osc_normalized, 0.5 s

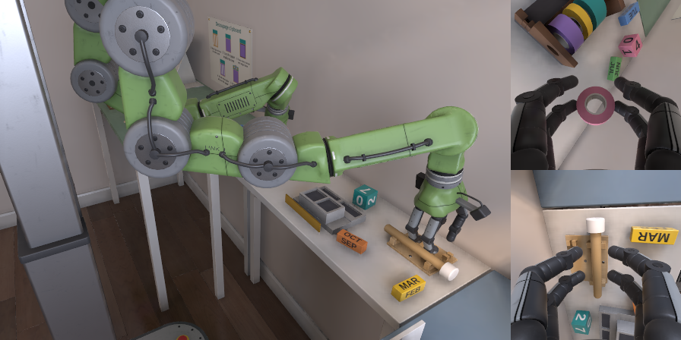R 552 -416 93, 21 0 -98, -98 0 -21, 31, tips 18 -24 146, 18 23 146, -18 23 146, -18 -23 146. L 534 162 112, 33 55 -77, 54 55 63, 45, tips 18 31 147, 18 -30 147, -18 -31 147, -18 32 147. Base. Camera -68 -750 586, 44 75 -49, 87 -50 1

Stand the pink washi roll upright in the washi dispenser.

[0.000, 0.000, 0.000, 0.000, 0.000, 0.000, 0.50, 0.000, 0.000, 0.000, 0.000, 0.000, 0.000, 0.000, 0.000, 0.000, 0.000, 0.000, 0.000, -0.063, 0.134, 0.018, -0.190, -0.222, 0.497, 0.29, 0.000, 0.000, 0.000, 0.000, 0.000, 0.000, 0.000, 0.006, 0.000, 0.000, -0.007, 0.000, 0.000, 0.000, 0.000]
